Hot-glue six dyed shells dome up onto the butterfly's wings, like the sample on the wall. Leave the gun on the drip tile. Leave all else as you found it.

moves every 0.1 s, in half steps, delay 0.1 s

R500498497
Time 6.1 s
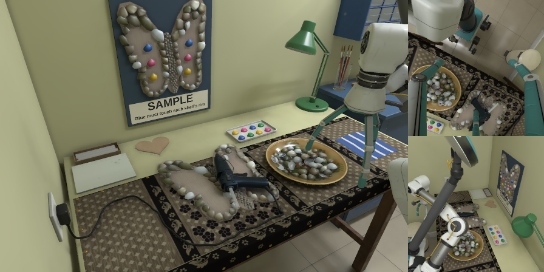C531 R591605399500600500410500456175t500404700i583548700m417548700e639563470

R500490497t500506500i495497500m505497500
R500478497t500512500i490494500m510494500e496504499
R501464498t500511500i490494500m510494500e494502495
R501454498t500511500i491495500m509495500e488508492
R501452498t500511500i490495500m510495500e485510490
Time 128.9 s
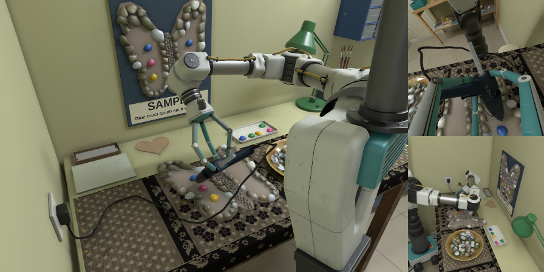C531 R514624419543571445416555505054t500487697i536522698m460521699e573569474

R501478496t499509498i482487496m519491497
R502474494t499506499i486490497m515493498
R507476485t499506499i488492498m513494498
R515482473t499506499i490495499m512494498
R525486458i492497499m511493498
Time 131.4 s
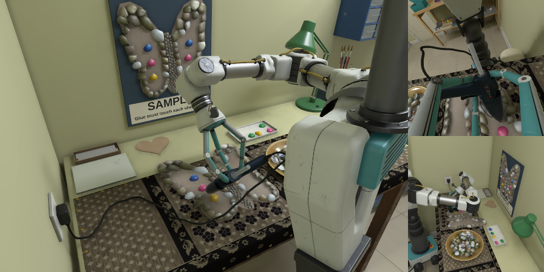C531 R522624407544571445417555504055t500487697i535522698m459521699e577569474

R498492499t499517494i472480492m531484493
R498486499t499512496i479484494m524488495
R500478497t499509498i484486496m519491497
R502476494t499506499i487489497m515493497
R509478484t499506499i489493498m513493498
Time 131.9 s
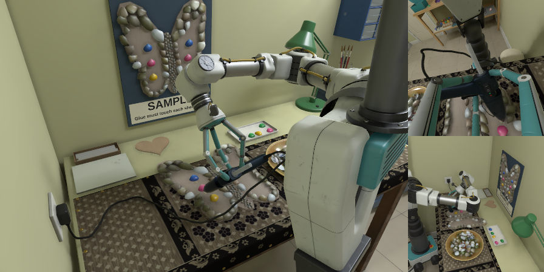C531 R522622407544571445417555504056t500485698i538519698m461522699e577568474

R518482473t499506498i491496498m511493498
R528488458t499506498i492497499m511492499
R538492446503500500500i493498499m510492499
R540498442t499505499i494498500m510492499
R537506448
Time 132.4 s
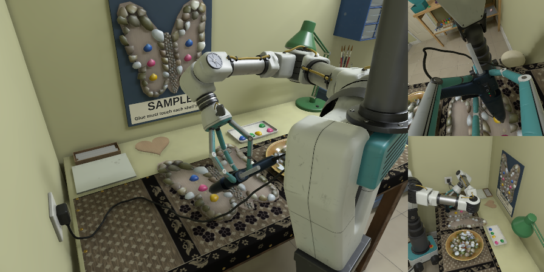C531 R527619400544571446417555504060t500484698i538521698m457524699e579567475

R525514461500502500500t499504499
R514522478i495497499
R506522490
R502514494i496498499
Rm511493499
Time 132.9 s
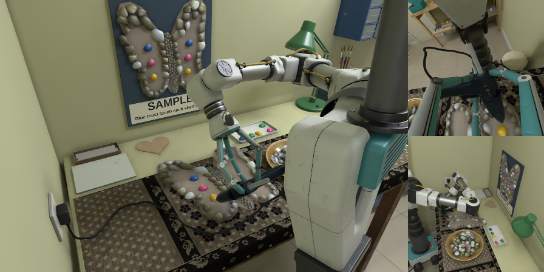C531 R531623395544571445417555505060t500484699i538521699m456524699e581569475

hold
hold
Rt499507498i491496499m516489498
Rt499518493i476487495m529481494
Rt499528488i463479489m543473488
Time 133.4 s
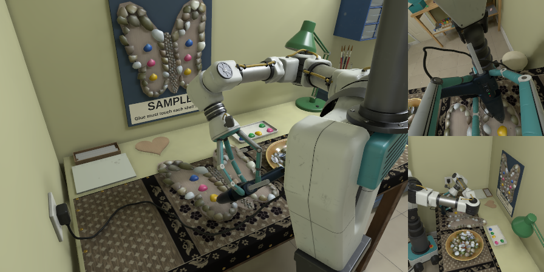C531 R531624394544571445417555505060t500484698i537521699m456524699e581570475

Rt499527488m544473487
Rt499526489i464477488
Rt499525490m542475487
Rt499524490i465475488
hold
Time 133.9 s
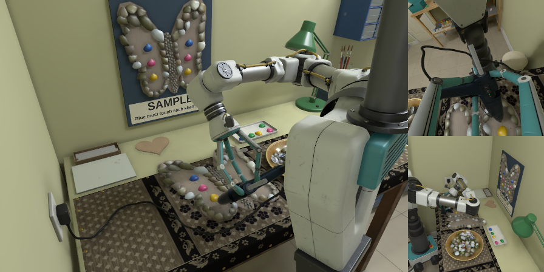C531 R531624394544571445417555505054t500487697i535522698m459521699e581570475

Rt499524490m539478489
hold
R500488497t499517494i473479492m529484493
R500470497t499512496i479483494m522489495
R492454501503500503500t499509498i484486496m517492497
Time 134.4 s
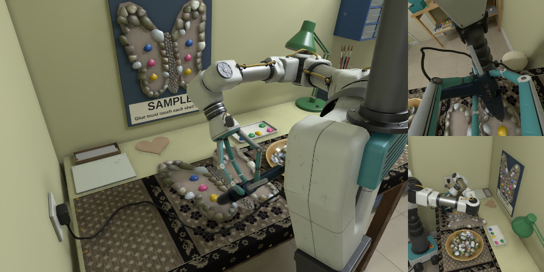C531 R531623394544571445417555505053t500487697i536521698m462520699e581570475

R478446507505498504500t499507499i488489497m514493498
R454458516509498508500t499506498i490493498m511493498
R428478525514496512500t499506498i492496498m511492498e451474495
R406500533518496516500i493498499m510492498e438480492
R391514538521496518500i494498499m510492499e430486487
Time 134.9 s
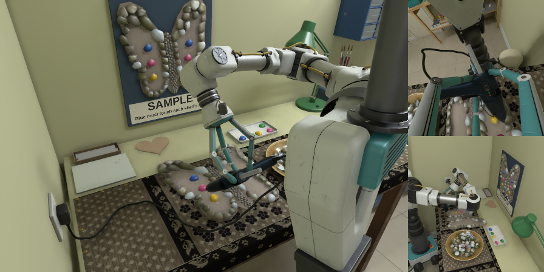C531 R523616398541576450414551506059t500483698i538519698m458524699e576565475

R383520542523496520500m510492499e426492484
R378522543524496521500t499505499i495498500m510492499e426494481
R377522545524494521500i496498500e428494480
R377522545524494521500e432494478
R377522545524494521500
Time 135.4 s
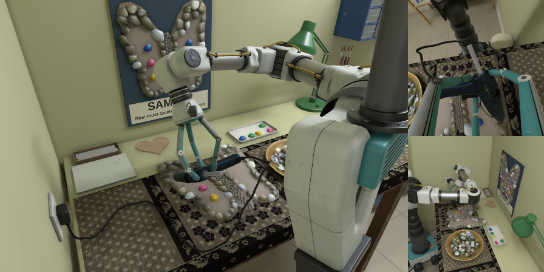C531 R499622408532587463408538510060t500483699i538520699m456524699e561563471

R378522543524496524500
R378522543524496524500i496499500
R380524545524496524500
R380524545526494522500
R380524545526494522500e436496467
